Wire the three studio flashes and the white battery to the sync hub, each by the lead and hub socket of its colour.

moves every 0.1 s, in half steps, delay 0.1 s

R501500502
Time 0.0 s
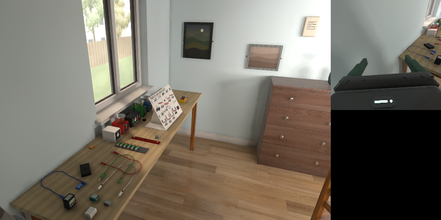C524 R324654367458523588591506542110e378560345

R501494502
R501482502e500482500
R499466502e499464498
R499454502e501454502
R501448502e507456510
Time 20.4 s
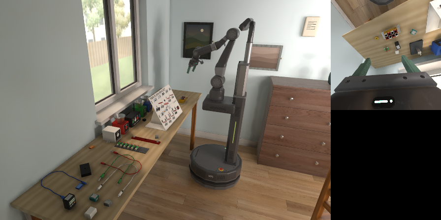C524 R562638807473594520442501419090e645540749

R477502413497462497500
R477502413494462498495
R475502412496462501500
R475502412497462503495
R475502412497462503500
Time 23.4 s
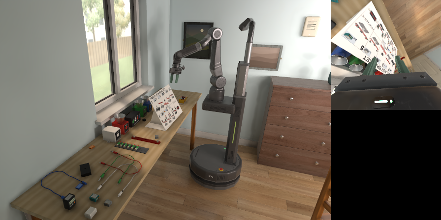C524 R516641719489590459569477431054e602540751

R409502460484470483500
R409502460484470483500
R415504462485472486500
R429508466487476486496
R457522469489482489500
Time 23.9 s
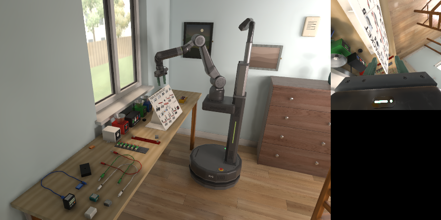C524 R491643708517584448580457457051e567555745

R487538473491488493497
R512548480
R525550486498498499497
R530552490
R529550492
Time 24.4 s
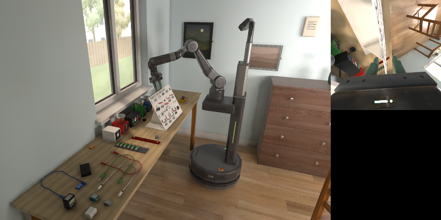C524 R488653701528579445580450468041e555564741

R524538494
R518524497
R509512498
R504502499
hold
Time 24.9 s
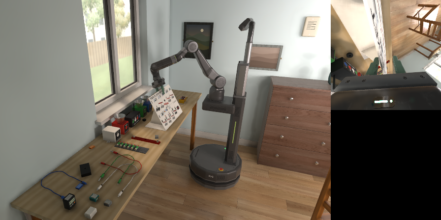C524 R493663700528579445580450468041e555565739

R504496501499500502460
hold
hold
hold
hold
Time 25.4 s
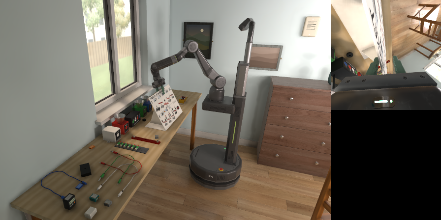C524 R493663700527579445581450468033e555564739

hold
hold
hold
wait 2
R503494503
hold
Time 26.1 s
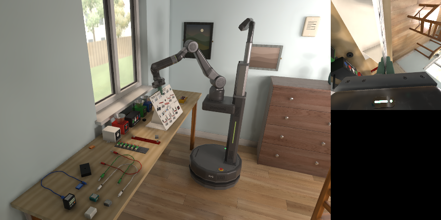C524 R493663700527579445581451468003e555564739

hold
R504496501501500498500
hold
hold
R504488501
